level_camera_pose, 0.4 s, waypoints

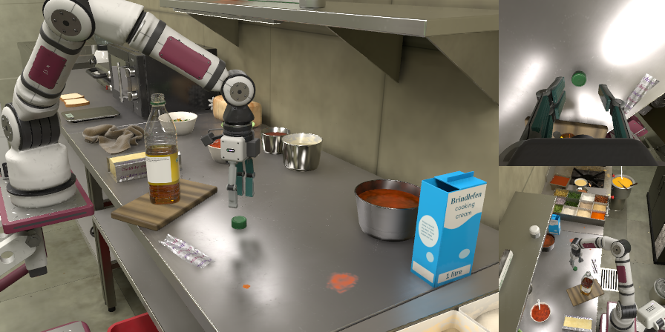R -29 460 1026, 0 100 0, -35 0 -94, 58. Camera 545, 0 36 93, 100 1 0
R493615507500600500465500406058

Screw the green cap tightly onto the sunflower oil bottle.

R493617507500600500465500406054
